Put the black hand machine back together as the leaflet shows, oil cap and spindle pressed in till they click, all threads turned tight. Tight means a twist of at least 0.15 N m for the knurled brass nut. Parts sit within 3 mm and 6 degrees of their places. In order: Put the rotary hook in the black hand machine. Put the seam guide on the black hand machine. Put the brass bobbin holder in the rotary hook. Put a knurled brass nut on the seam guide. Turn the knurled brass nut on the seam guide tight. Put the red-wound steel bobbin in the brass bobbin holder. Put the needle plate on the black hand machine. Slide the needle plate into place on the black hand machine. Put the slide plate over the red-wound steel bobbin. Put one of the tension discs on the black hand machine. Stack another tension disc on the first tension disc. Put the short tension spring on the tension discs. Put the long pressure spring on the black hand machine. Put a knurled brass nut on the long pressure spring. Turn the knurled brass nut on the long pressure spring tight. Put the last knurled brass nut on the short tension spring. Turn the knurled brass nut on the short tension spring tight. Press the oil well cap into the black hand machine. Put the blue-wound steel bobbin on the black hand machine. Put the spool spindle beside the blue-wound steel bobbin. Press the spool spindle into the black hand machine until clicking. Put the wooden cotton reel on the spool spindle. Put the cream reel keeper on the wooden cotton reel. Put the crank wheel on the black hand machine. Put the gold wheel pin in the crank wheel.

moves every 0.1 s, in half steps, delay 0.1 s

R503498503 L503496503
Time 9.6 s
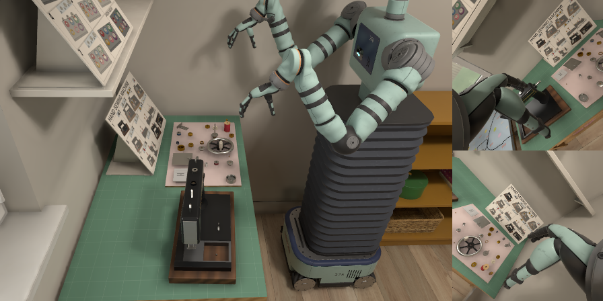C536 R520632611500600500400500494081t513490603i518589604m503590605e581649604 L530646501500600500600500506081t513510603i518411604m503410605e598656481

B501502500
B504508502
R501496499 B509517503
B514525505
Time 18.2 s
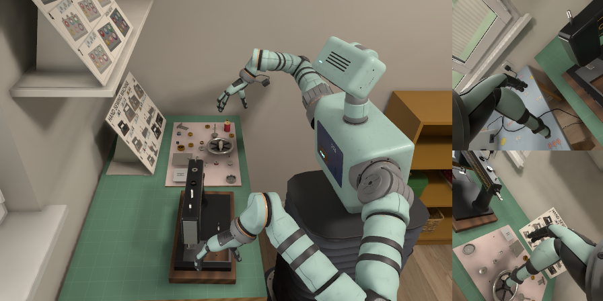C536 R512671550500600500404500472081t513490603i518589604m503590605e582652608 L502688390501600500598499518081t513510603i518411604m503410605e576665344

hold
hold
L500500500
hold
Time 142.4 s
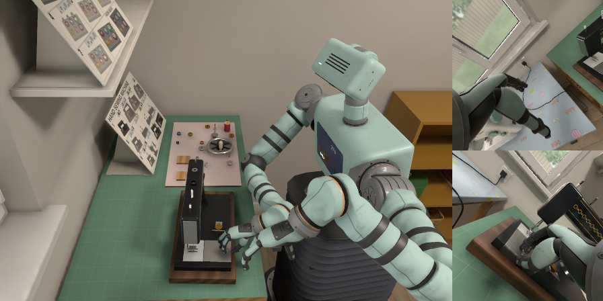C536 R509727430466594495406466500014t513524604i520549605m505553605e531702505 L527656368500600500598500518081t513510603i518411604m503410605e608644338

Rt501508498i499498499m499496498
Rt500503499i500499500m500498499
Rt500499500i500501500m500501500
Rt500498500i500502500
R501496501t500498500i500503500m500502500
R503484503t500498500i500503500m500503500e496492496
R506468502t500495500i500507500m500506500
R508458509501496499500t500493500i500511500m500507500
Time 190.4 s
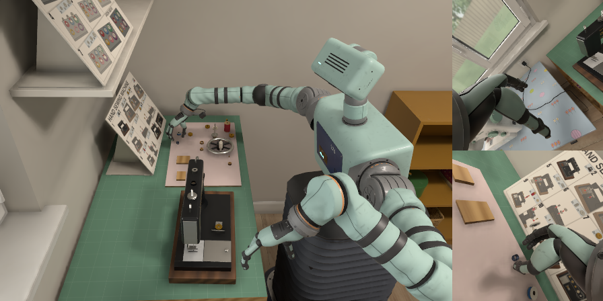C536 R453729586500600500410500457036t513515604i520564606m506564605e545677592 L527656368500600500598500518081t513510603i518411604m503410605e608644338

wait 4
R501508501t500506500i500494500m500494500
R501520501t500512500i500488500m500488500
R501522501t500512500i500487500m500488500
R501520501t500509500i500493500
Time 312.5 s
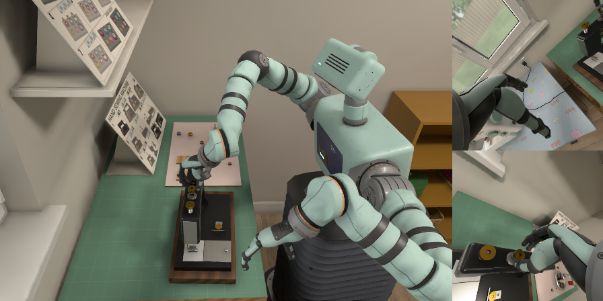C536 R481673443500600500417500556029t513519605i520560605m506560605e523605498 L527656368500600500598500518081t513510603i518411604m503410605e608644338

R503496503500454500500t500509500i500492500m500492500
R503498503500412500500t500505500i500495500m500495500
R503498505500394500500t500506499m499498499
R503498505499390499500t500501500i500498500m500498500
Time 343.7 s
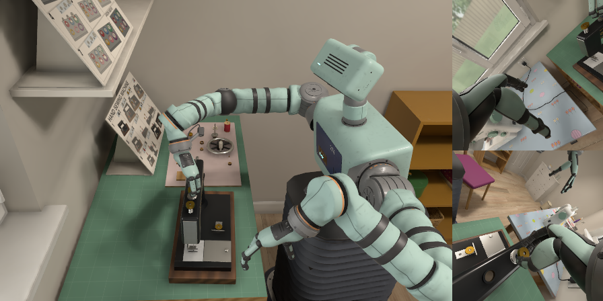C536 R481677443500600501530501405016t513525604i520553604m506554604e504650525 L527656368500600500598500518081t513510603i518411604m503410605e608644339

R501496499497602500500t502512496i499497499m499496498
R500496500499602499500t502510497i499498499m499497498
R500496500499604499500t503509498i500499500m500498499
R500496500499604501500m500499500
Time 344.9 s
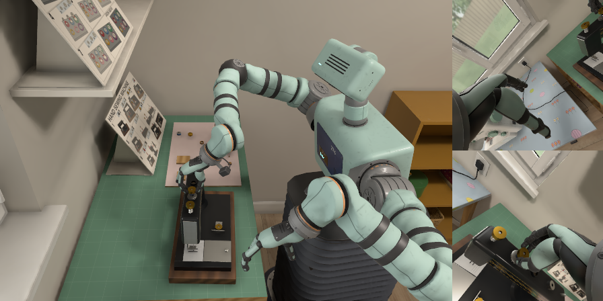C536 R481677443500600499400500506018t513523604i520554604m505554604e510620517 L527656368500600500598500518081t513510603i518411604m503410605e608644339

Rt503510497m500497499
Rt500503500i500499500m500499500
Rt499499500i500501500m500501500
Rt500498500i500502500m500503500
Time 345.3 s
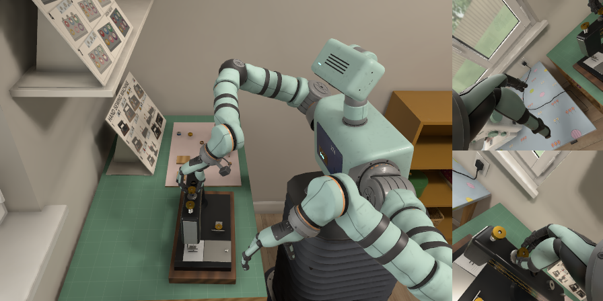C536 R481677443500600499400500505018t513523605i519555605m505553604e510620517 L527656368500600500598500518081t513510603i518411604m503410605e608644339

Rt500498500i500502500m500504500
Rt500498500i500503500
Ri500501500
Rt501499500m500501500
Rt501499500m500501500
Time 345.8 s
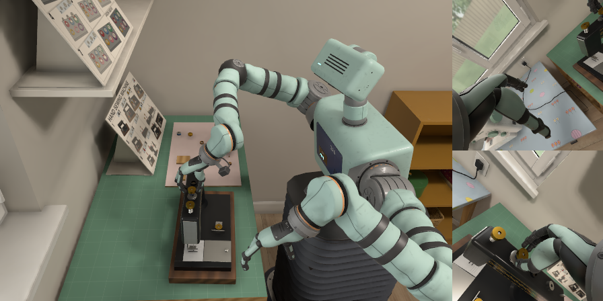C536 R480677443500600500400500506025t513520605i519557605m505558604e510620516 L527656368500600500598500518081t513510603i518411604m503410605e608644339

Ri501501501m500502501
R503498503500492500500t500499500i501502501
R501498501500454500500
R501498501500416500500
R502498504500398500500i500501500
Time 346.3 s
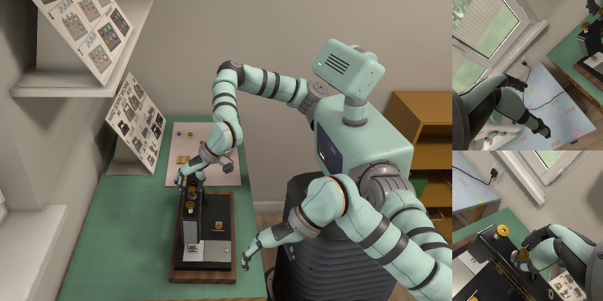C536 R481677443500600500402501482027t513519605i520559606m505559605e508622520 L527656368500600500598500518081t513510603i518411604m503410605e608644339

R502498504499394499500
R503496503499394499500
R501496501497400500500
R501498501496438502500
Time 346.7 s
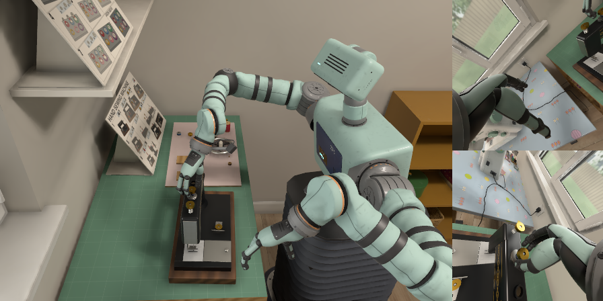C536 R481677443500600501443501418028t513519605i520560606m505559605e505636534 L527656368500600500598500518081t513510603i518411604m503410605e608644339

R501498501497478500500
hold
hold
Rt500503500i500496500m500498500
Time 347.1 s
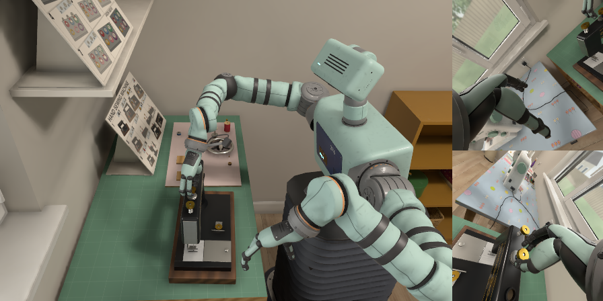C536 R481677443500600500460500409028t513519605i520560606m505559605e504641536 L527656368500600500598500518081t513510603i518411604m503410605e608644339

Rt500506500i500494500m500495500
Ri500495500
Rt500507498i499497499m500498499
Rt501514496i499495498m500496498
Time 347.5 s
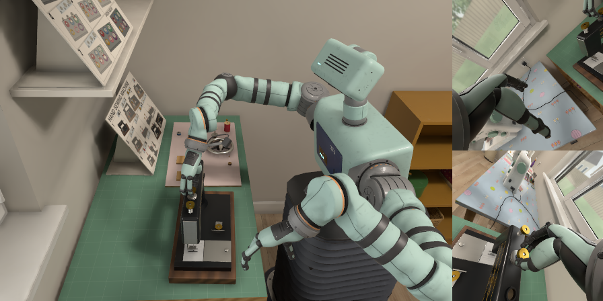C536 R481677443500600500459500409021t513522605i520554606m505555605e504641536 L527656368500600500598500518081t513510603i518411604m503410605e608644339

R501498501500508500500t501517495i499494498m500495498
R499498501500546500500t501513496i500496499m500497499
R499496501500588500500t500514496i499494499m500496499
R499496501500608500500i499495499
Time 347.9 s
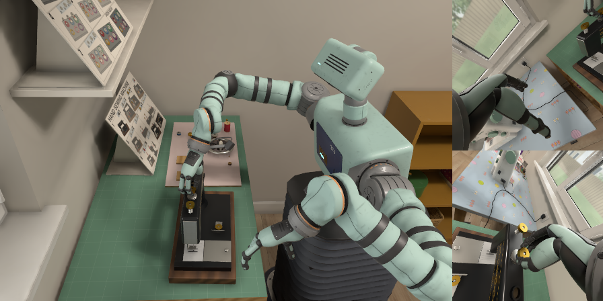C536 R481677443501600500439501421016t512524604i520553605m505554604e505638536 L527656368500600500598500518081t513510603i518411604m503410605e608644339

R499496501500612500500t503511497i499496499
R497496503501612501500t506510498i499497499
R498496506502604504500t508508498i499498499m500497499
R499494504500564503500t509507499m500499500
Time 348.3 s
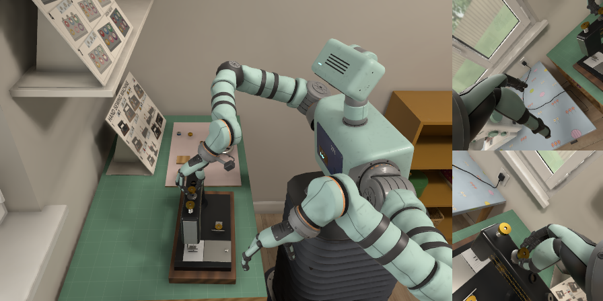C536 R481677443501600500400501492016t508525604i520552605m505553604e507624523 L527656368500600500598500518081t513510603i518411604m503410605e608644339

R501494501501522501500t509505499i499499499m500501500
R501496499501504501500t508505499
R501496499t508504500i499498500
Rt508506499
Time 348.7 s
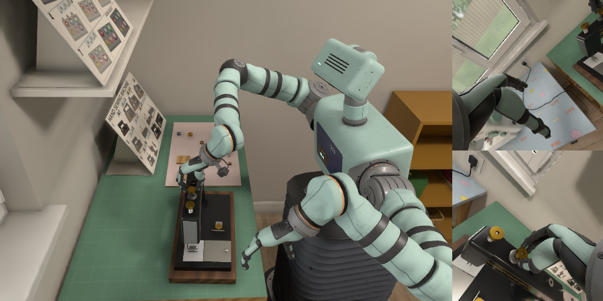C536 R480677444500600500401500511017t508524604i520553605m505553604e510619515 L527656368500600500598500518081t513510603i518411604m503410605e608644339

Rt507506499m500499500
Rt502502500i500499499m500499500
Rt500499500i500500499m500501500
Rt500498500i500501499m500502500
R503496500t501498500i500502500m500503500
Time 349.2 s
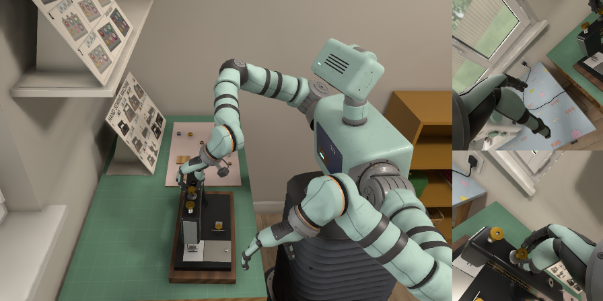C536 R480677444500600500401500511019t507522604i519554605m505553604e510619515 L527656368500600500598500518081t513510603i518411604m503410605e608644339

R503482503t502498500i500503500m500503500
R501468508t502494500i500507501m500506501
R497462524500498500500t503489500i500512501m500512501
R493464544499494499500t503488501i500513501m500513501
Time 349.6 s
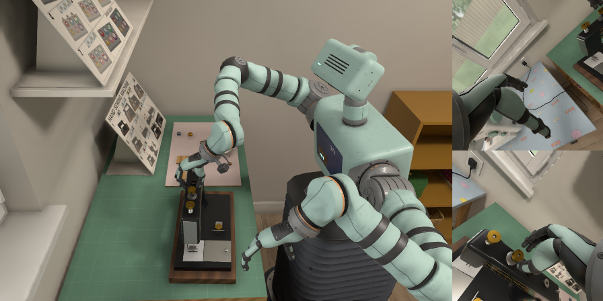C536 R480673444500600500401500510028t508518604i519559605m505558605e511618516 L527656368500600500598500518081t513510603i518411604m503410605e608644339

R487474572499492499500t503492500
R482486593500490500500m500505500
R478498603500486500500t502499500
R478508606501484499500t501499500
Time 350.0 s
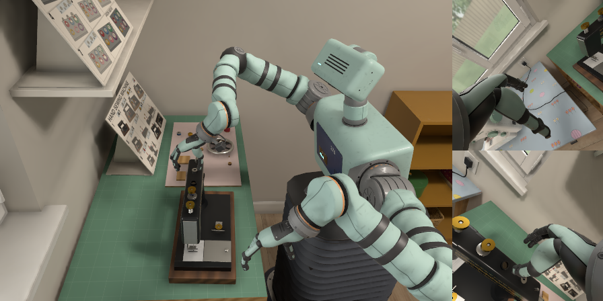C536 R477669461500600499400500503049t511509604i519570606m505570605e510616532 L527656368500600500598500518081t513510603i518411604m503410605e608644339

R479516605501484499500
R481524603501482499500
R481532603500482500500
R482536602500482500500
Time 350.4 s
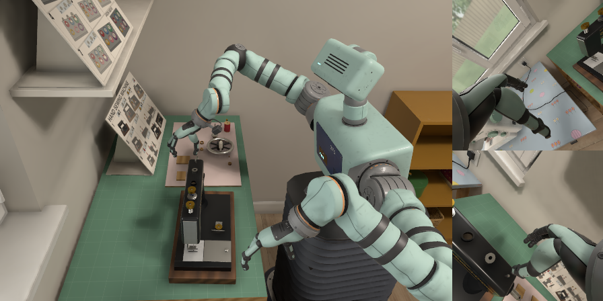C536 R472674483500600500401500490050t512508604i519570606m505570605e513622556 L527656368500600500598500518081t513510603i518411604m503410605e608644339

R483540600501482499500
R483542597500484500500
R485546596500486500500
R486548594500486500500
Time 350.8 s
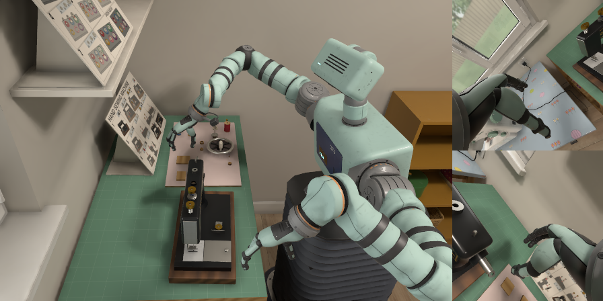C536 R468683505500600499403500477050t512508604i519570606m505570605e522630576 L527656368500600500598500518081t513510603i518411604m503410605e608644339

R487550596500486500500
R489550594500488500500
R490550593500492500500
R490552593500494500500
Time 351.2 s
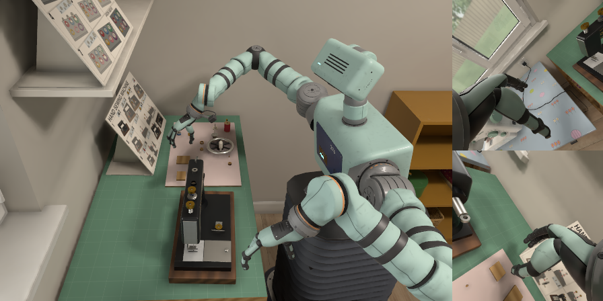C536 R465695525500600499405500467050t512508604i519570606m505570605e534635588 L527656368500600500598500518081t513510603i518411604m503410605e608644339

R493552593501494501500
R494552594501496501500
R496550595500496500500
R496548595
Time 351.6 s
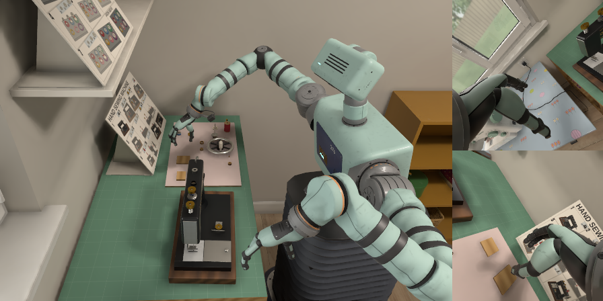C536 R463707546500600500407500464050t512508604i519570606m505570605e541637594 L527656368500600500598500518081t513510603i518411604m503410605e608644339

R499546595
R500544596
R502542598
R503538599501498501500
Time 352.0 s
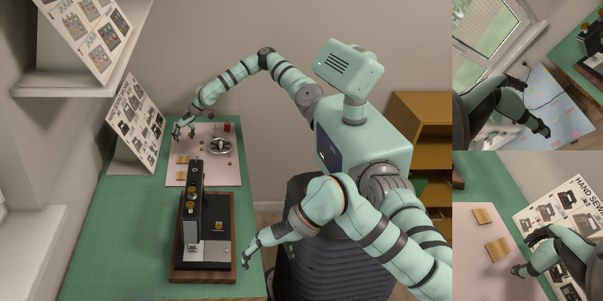C536 R463717567500600499407500463050t512508604i519570606m505570605e546639597 L527656368500600500598500518081t513510603i518411604m503410605e608644339

R505532600501496501500
R507528597
R508522587500496500500
R507516576500494500500
